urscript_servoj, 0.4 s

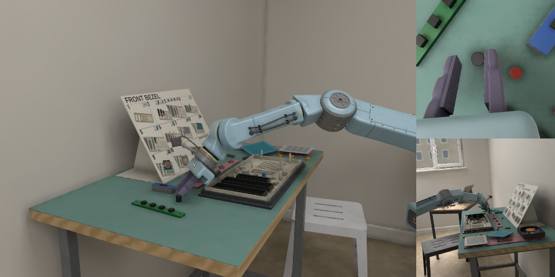R joints 17 70 49 49 141 -36 11, 882 29 35, 67 21 -71, 30 -95 0, 27. Torso joints 417. Base. Camera 806 896 352, 0 -98 -21, -100 0 0
servoj([0.3026, 1.2173, 0.8504, 0.8601, 2.4694, -0.6339, 0.1973])
rq_move(158)
set_torso([0.417])
set_base([0.000, 0.000, 0.0000])

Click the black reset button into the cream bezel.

servoj([0.2897, 1.2428, 0.8433, 0.8431, 2.4562, -0.6181, 0.1951])
rq_move(179)
